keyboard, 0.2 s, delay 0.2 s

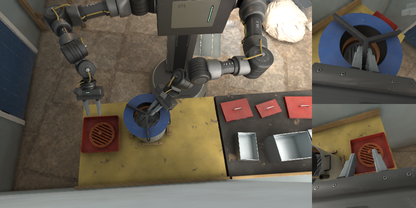R -316 867 286, 3 68 -73, -100 0 -4, 40. L -47 854 285, -64 64 -43, -55 1 83, 10. Base. Camera 1065, -3 94 35, 100 3 0

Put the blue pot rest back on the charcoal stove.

L> f18 x9
